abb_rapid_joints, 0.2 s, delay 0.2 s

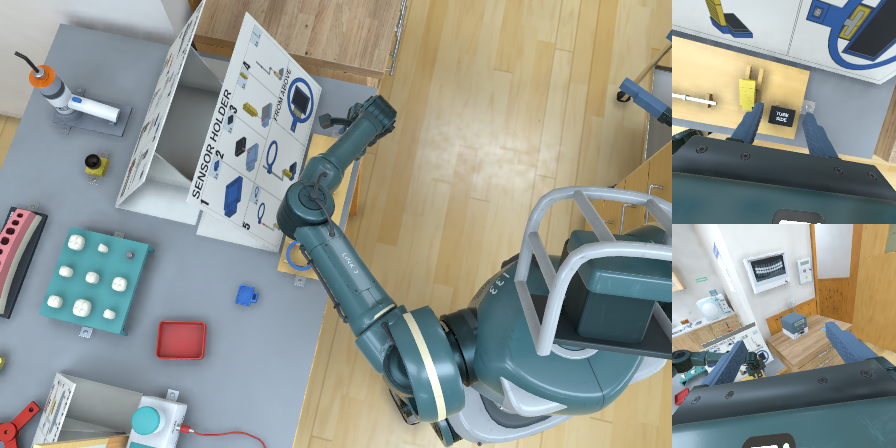R joints 41 64 27 141 -95 77 30, 353 -261 523, 89 45 -7, 46 -89 0, 110. L joints 89 18 -115 71 -104 74 118, 577 166 39, 20 31 -93, 85 -52 1, 56. Torso joints 442. Base. Camera 20 356 1385, 27 -8 -96, -32 -95 -1
T_ROB_R: MoveAbsJ [41.3,63.5,26.7,140.7,-94.9,77.0,30.1], vmax, fine, tool0;
T_ROB_R: g_MoveTo 110.0;
T_ROB_L: MoveAbsJ [88.8,18.0,-114.6,71.3,-103.8,74.3,117.9], vmax, fine, tool0;
T_ROB_L: g_MoveTo 55.6;
Set_torso [442.0];
Set_base [0.0,0.0,0.0];

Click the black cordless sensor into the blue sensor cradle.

T_ROB_L: MoveAbsJ [87.9,17.7,-114.9,70.5,-104.4,73.4,117.9], vmax, fine, tool0;
